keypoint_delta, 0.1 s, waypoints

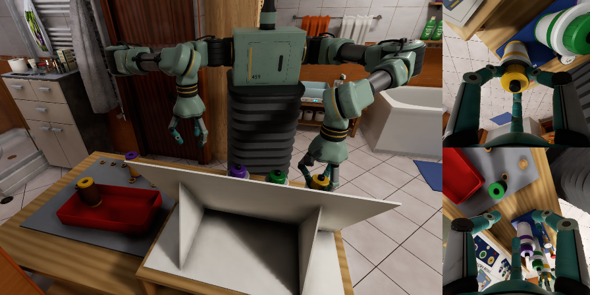R -100 378 626, 0 100 0, 96 0 27, 61, tips 0 -38 146, 34 20 147, -34 19 147. L 271 437 479, 0 100 0, -93 1 36, 37, tips 0 25 145, 24 -15 145, -25 -12 146. Base. Camera 626, -1 55 83, 100 2 0

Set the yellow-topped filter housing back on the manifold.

R501500500494499500503500502t500500500i500499500m500500500 L500500500529499517470500483t500499500i498501500m502502500 B500500500
